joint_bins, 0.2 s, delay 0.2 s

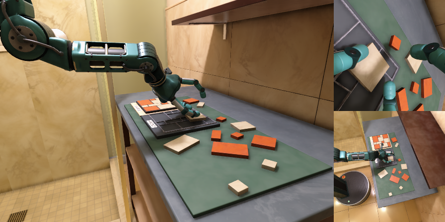R joints 13 9 76 39 -61 31, 591 -58 72, 78 -19 -59, 9 -91 41, 62, tips 0 -39 153, 34 19 152, -34 20 152. Torso joints 812. Base. Camera 212 -599 271, 43 85 -31, 89 -46 -5

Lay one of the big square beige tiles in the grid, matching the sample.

128 128 127 128 128 128 106 128 128 128 128 128 128 128 128 128 128 128 128 128
